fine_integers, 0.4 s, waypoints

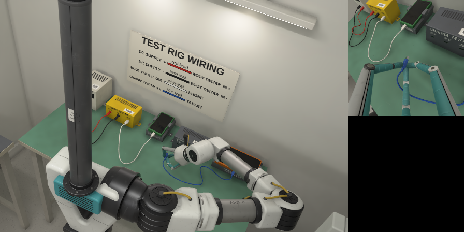R 492 -93 104, 35 50 -79, 9 -86 -50, 2, tips 0 -15 198, 5 1 200, -2 2 199. Base. Camera -427 -312 1233, 71 18 -68, 38 -91 16
49170,-9295,10387,-25612,44,-5010,197,0,-1454,19752,478,129,19985,-212,160,19868,0,0,0

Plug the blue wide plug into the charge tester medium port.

49166,-10078,10874,-25218,2315,-5185,3167,0,479,19043,-2729,-1577,18181,2602,-1542,18257,-7,53,-2
